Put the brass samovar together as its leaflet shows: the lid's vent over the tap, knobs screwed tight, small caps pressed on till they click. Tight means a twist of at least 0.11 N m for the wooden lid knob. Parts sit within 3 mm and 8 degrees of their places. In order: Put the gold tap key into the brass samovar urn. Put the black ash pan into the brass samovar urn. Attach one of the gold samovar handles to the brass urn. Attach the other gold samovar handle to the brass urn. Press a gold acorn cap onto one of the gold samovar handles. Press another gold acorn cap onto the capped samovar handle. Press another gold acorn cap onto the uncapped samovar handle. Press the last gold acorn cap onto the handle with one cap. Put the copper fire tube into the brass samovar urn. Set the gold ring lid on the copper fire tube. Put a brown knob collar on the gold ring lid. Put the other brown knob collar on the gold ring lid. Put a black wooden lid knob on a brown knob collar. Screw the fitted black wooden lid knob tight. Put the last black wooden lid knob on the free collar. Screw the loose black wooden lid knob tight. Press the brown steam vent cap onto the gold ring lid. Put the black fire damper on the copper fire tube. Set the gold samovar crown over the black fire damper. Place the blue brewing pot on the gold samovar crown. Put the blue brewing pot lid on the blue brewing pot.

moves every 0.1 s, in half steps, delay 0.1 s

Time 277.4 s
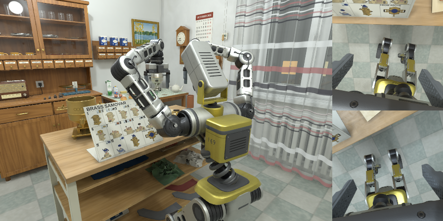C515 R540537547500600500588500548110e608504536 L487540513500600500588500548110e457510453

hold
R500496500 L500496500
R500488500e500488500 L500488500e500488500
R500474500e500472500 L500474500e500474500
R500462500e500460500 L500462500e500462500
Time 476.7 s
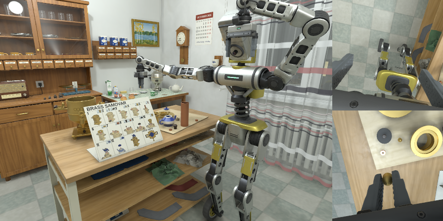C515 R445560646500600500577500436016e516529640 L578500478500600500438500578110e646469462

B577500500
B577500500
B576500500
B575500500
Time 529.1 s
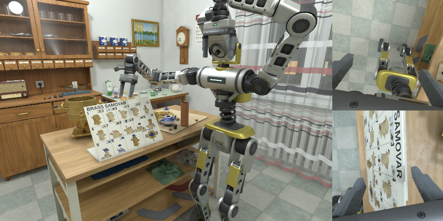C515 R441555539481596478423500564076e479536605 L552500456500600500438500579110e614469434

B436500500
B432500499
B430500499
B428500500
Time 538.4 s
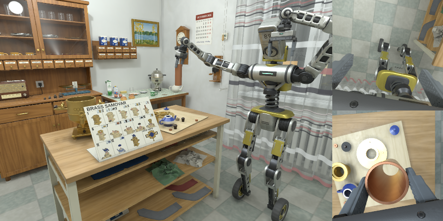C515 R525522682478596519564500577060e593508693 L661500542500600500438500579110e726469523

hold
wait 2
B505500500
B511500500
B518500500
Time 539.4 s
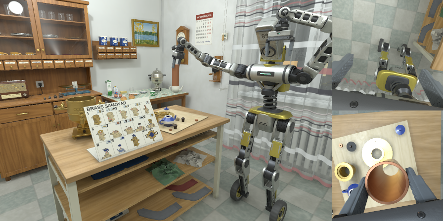C515 R517522676478596519564500577060e586509687 L653499536500600500438500579110e718469516

B545500500
B549500500
B554500499
B558500499
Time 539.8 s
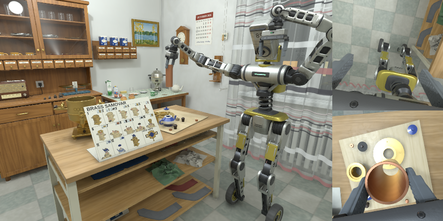C515 R502522665478596519564500577060e571509676 L638500525500600500438500579110e703469505

B562500499
B565500499
B568500499
B570500499
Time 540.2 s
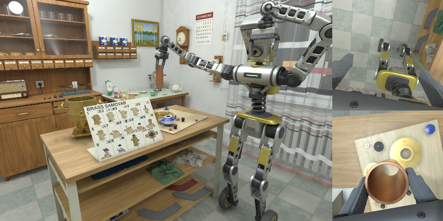C515 R482522649478596519564500577060e551509660 L618500509500600500439500579110e682469489

B572500499
B574500499
B575500499
B576500499
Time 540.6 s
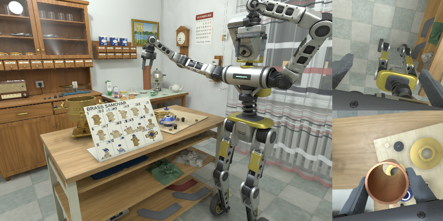C515 R458522631478596519564500576060e527509642 L593500490500600500439500579110e658469470

B576500499
B575500499
B574500499
B573500499
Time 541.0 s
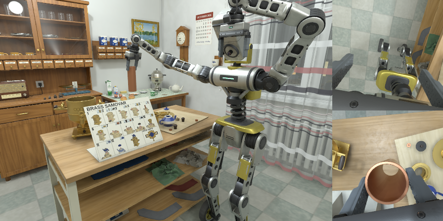C515 R429522609478596519565500576060e496509617 L564500468500600500439500579110e626469445

B571500499
B569500499
B566500499
B563500499
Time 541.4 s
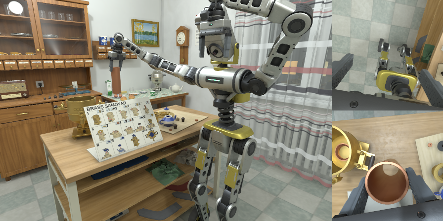C515 R409522593478596519565500576060e478509604 L543500452500600500439500580110e607469431

B559500499
B556499499
B551499500
B546500500
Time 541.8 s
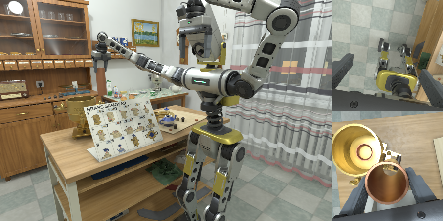C515 R386522577478596519565500576060e453509586 L520500435500600500440500580110e582469413

B541501499
B537500499
B531500500
B525500500
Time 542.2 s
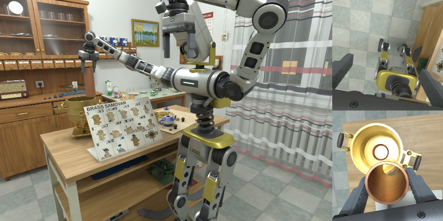C515 R374522567478596519565500576060e443509578 L508500425500600500440500580110e572469405

B519500500
B513500500
B507500500
hold
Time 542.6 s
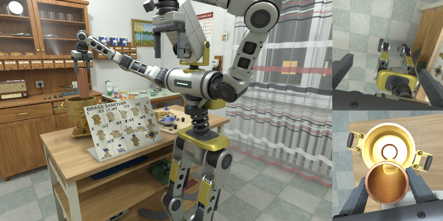C515 R367522562478596519565500576060e436509573 L501500420500600500440500580110e565469399

hold
hold
hold
hold
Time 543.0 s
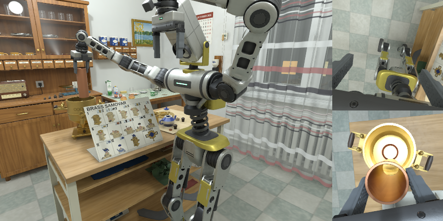C515 R367522562478596519565500576060e436509572 L501500420500600500440500580110e565469399

R500480500
R495466507e499472482
R477464523e496462470
R458478541500498500500e489464454
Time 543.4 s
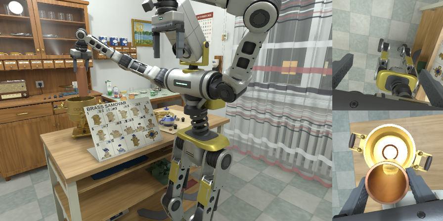C515 R366519563478596519565500576060e436506570 L500500420500600500440500580110e565469399

R454512546e488486462
R461546540502498501500e490512487
R477568523e499536522
R492580508e507548544
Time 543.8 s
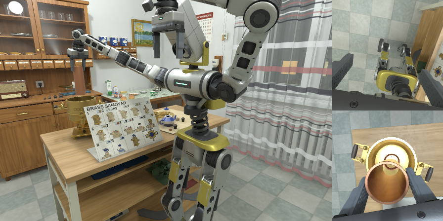C515 R358521571478596519564500577060e433503564 L500500420500600500440500580110e565469399

R502584501
R503584499
R503580499
R500574500
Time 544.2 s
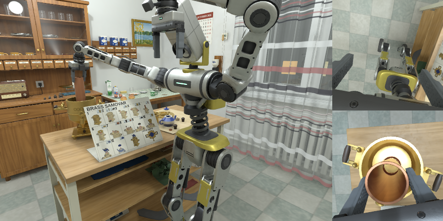C515 R357539572478596519564500577060e435513573 L500500420500600500440500580110e565469399

R502558501
R503538499
R501516498
hold
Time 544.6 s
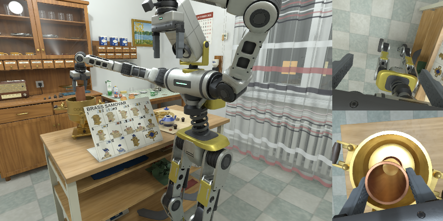C515 R357552572478596519564500577060e437519577 L500500420500600500440500580110e565469399

hold
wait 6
R502498501
R502500501
R502502501
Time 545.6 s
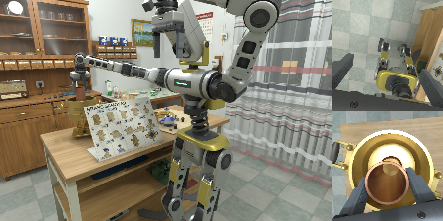C515 R357553572478596519564500577060e437519577 L500500420500600500440500580110e565469399

R503506499
R501508498
R500510500
R500510500
